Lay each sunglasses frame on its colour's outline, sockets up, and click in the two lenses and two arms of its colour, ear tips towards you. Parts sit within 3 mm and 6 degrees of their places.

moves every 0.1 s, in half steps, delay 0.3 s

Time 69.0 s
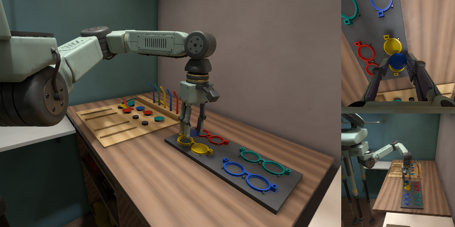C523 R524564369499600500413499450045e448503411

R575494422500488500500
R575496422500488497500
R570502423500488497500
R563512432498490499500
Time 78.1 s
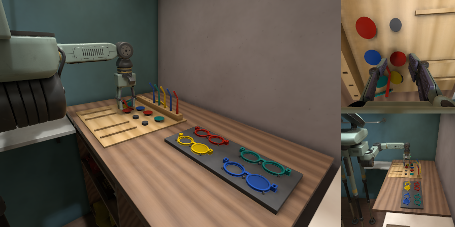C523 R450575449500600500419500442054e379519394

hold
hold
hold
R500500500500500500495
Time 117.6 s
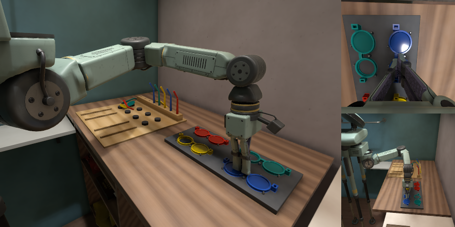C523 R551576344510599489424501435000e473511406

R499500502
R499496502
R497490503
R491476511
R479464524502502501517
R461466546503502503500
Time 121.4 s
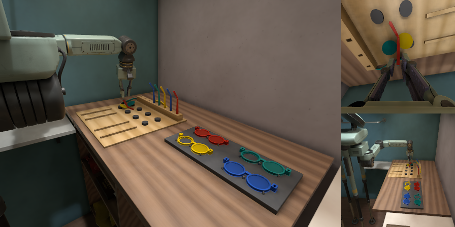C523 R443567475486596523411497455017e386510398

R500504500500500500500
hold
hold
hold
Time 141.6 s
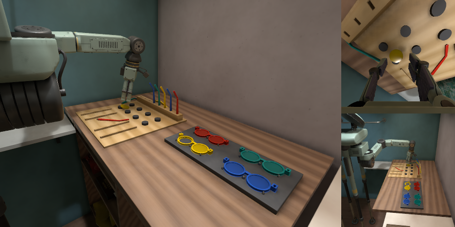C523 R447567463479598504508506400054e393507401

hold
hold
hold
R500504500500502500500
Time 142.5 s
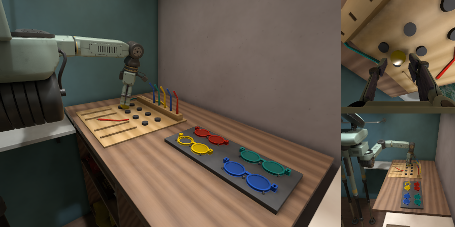C523 R446573464478597504507506400054e392509402

R497508500
R500502503500500500500
hold
hold
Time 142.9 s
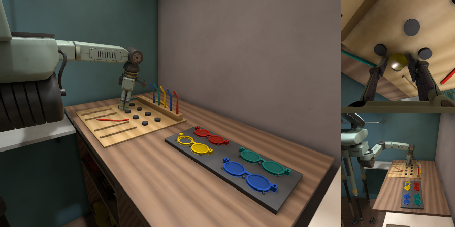C523 R445577463477597505506506400049e391511402

hold
R502498501500500500494
R503490500
R506474492
R511462478498504499500
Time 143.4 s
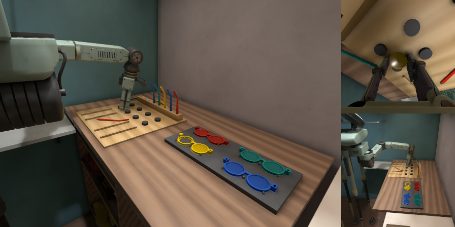C523 R445577464477597505506506400045e392511402

R515464452497510497500
R518472426495516496500
R524482407495520496500e467494477
R530488400493524496500
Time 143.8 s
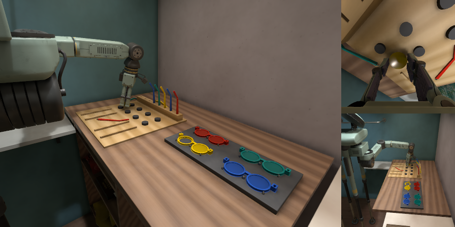C523 R447571459478598505502505400045e390507400

R542494402491524495500
R552494408491524495500
R564492410492526494500
R571492416492528494500
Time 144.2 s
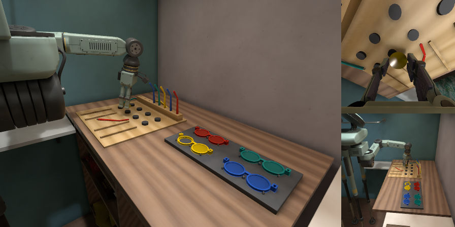C523 R454568439482598505486502401045e384506396

R576494423492528494500
R581494427492526494500
R581494432495524493500
R587492432495526493500
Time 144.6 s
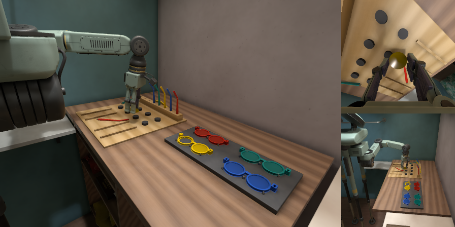C523 R466566423486599503469499405045e386505397

R587492432495526493500
R585492433495526493500
R584494435496526492500
R585494433496526492500
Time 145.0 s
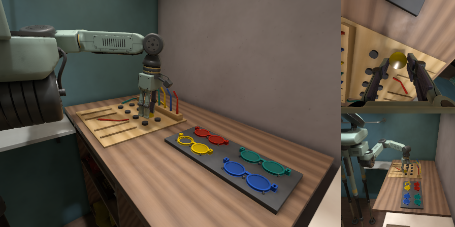C523 R483565408491600502452497412045e397505403

R585496433496526492500
R583500437498526493500
R574510444498524493500
R559520455498518496500
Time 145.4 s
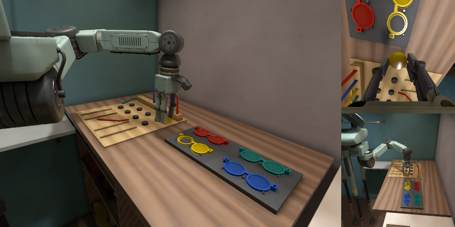C523 R503563392496600501434498425045e417505410

R535528472498510496500
R516530487
R503524497500502497500
R500514500
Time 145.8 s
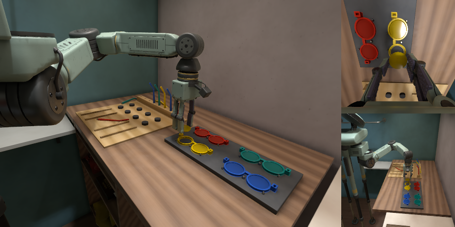C523 R516567382499600500425500434045e431506413

R499508502500500500500
hold
R500500500
hold
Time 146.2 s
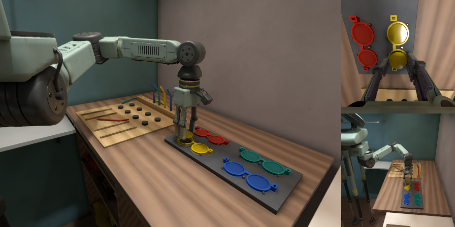C523 R516571382500600500424500435045e431509413

hold
R499502502
R500508503
R499516504
R497522503
R499518502
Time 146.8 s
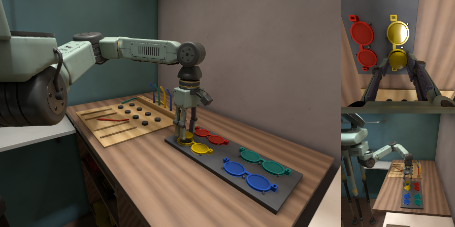C523 R516571382500600500424500435045e431509413

R500512500500500500510
R500504500500500500507
R500502500
hold
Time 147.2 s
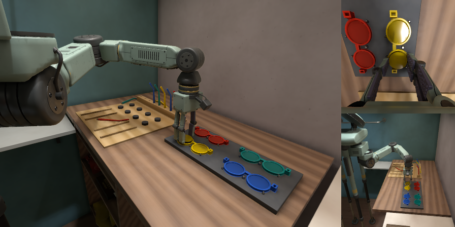C523 R516575383500600500424500435045e431510413

hold
hold
R501500498498500499460
R505498497495500496460
R508498494492500494460
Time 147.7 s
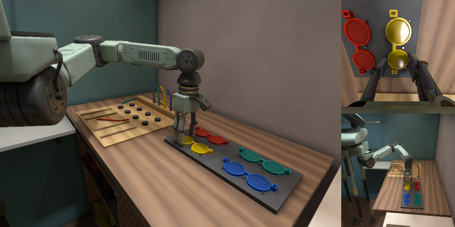C523 R516575382500600500424500435052e431511413

R509498492491500492460
R509498492491500492466
R511498493491500492500
R511498493492500494500
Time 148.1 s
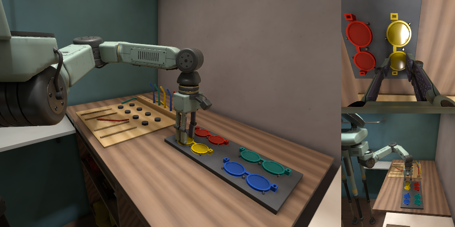C523 R517575382503600496424500435029e429513414

R507498495494500495500
R505500497495500496500
R504502498497500497500
R501506498
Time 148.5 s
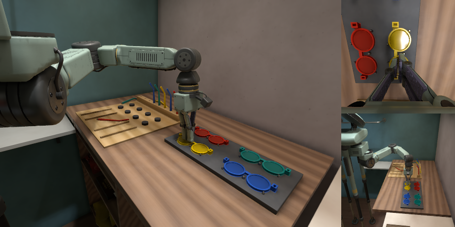C523 R519574380508599490424500435000e428516414

R500510500
R500514500498500499500
R500516500
R500522497498500499500
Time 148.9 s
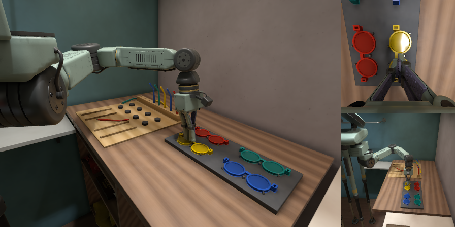C523 R520575380510599488424500435000e428517414

R500530497
R500536497496500499500
R500542497e493534502
hold
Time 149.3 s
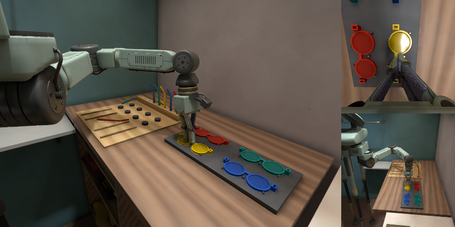C523 R520576380511599488424500435000e427518414

hold
hold
R501536498
R501528498
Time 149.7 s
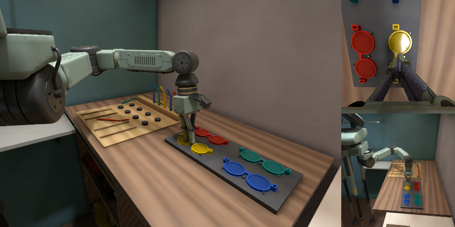C523 R520576380511599488424501435000e427519414

R500512500497500500500
R499494502500500500500
R495472506500498500500
R490452515498492499520
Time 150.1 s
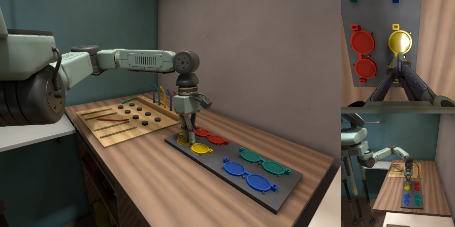C523 R520576380510599488424500435000e428519414

R484446528499480502500
R476448540499468504500
R475456545499462507500
R475462545499462507500
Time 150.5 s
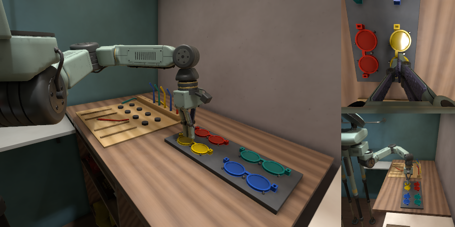C523 R518569382510599489427500432000e425514413

R477468546500462506500
R475470547502460504500
R477470546502462504500
R480470546500462506500
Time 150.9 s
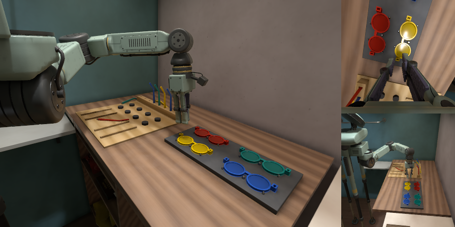C523 R513560391509599491448497414020e418507411

R483470548500462506500
R482468553502460504500
R482468553502460504500
R484470552502462504500
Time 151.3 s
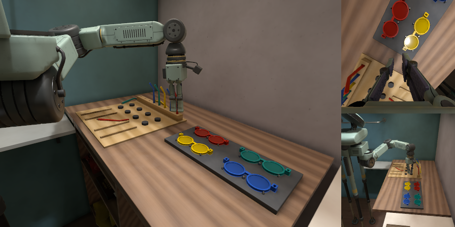C523 R509554401508600494475496403020e414502409

R486470554502462504500
R487470555502460504500
R489470553502460501500
R490470555502462501500
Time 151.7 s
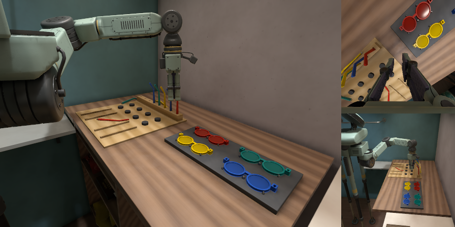C523 R505547413506600497504496400020e412496407

R490470558503462503500
R492472559503462503500
R493478557503462503500
R493486557504462501500
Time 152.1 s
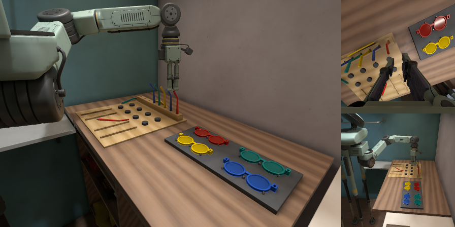C523 R503540425505600499533497406020e413492405

R495504546503470500500
R497520529503482500500
R500524516502490501500
R500516506
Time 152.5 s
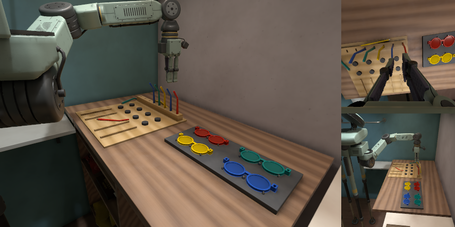C523 R501536437504600502557499418020e415489405

R500508500
hold
hold
R500500500
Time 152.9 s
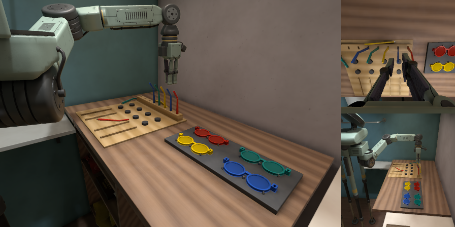C523 R501540440503600503563500422020e416490405

R500502500
R501504498
R501510498
R501524498
R503538500501498498500
